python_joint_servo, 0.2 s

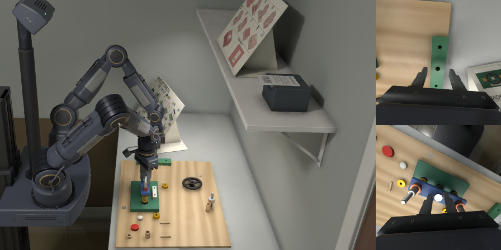R joints -12 43 21 106 -42 53 31, 409 -28 107, 0 0 -100, -50 87 0, 29. L joints 0 39 -7 105 -26 37 13, 456 246 48, 0 0 -100, 3 100 0, 55. Torso joints 521. Base. Camera 354 -1588 1190, 12 88 -47, 99 -9 8
right.servo_j([-0.204, 0.746, 0.373, 1.847, -0.727, 0.918, 0.536])
right.gripper.move(0.029)
left.servo_j([0.007, 0.673, -0.129, 1.831, -0.452, 0.652, 0.228])
left.gripper.move(0.055)
torso.move(0.521)
base.move(0.000, 0.000, 0.000)

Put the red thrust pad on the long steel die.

right.servo_j([-0.189, 0.732, 0.402, 1.845, -0.726, 0.944, 0.538])
right.gripper.move(0.035)
